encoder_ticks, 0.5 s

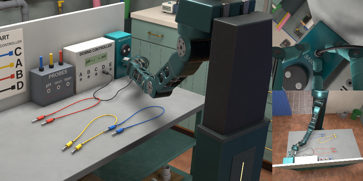R joints 16 40 54 -75 -40 -41, 760 -267 70, 88 -26 -39, 16 95 -27, 33, tips 0 -24 152, 22 13 152, -21 12 153. Torso joints 619. Base. Camera -918 1075 849, 71 -59 -39, -62 -78 4
2230,2498,2657,1195,1592,1579,33,0,-24,152,22,13,152,-21,12,153,619,0,0,2048

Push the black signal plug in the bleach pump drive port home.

2182,2563,2550,1138,1465,1644,33,0,-24,152,21,13,152,-21,12,152,619,0,0,2048
